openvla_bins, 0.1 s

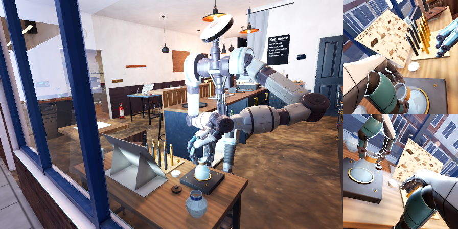R 187 243 1227, -17 98 10, -86 -10 -50, 119, tips 21 -14 152, 33 129 154, 9 130 155. L 171 262 1024, 4 97 22, 100 -2 -7, 37, tips 22 -28 153, 34 -86 154, 9 -86 154. Base. Camera 1338, -6 -97 -22

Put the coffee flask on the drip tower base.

123 126 127 128 121 126 254 128 130 129 127 123 129 128 126 128 128 128 128 128 128 128 48 128 128 128 128 128 128 128 128 128 128 128 128
